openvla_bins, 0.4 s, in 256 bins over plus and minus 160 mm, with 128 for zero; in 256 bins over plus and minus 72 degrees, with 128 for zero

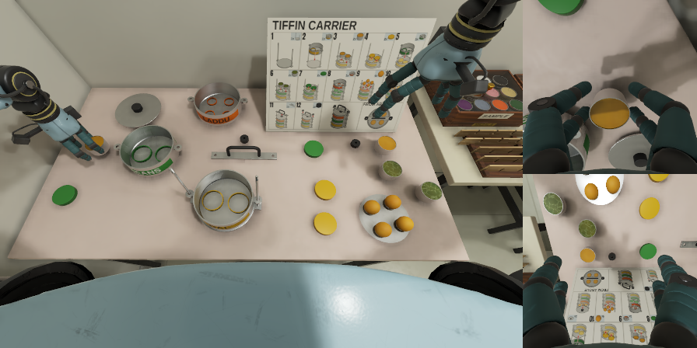R 300 -140 444, 0 46 89, -100 0 0, 112, tips 19 -66 131, 19 66 131, -19 66 131, -19 -66 131. L -496 -78 627, 0 45 89, -71 -63 32, 43, tips 18 30 131, 19 -30 131, -19 -33 131, -19 33 132. Base. Head 0 63. Camera 575, 0 -45 -89

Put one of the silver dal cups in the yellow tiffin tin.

128 128 128 128 128 128 255 128 128 128 128 128 128 128 128 128 128 128 128 159 100 75 128 133 137 99 128 128 128 128 128 128 128 130 128 128 127 128 128 128 128 128 128
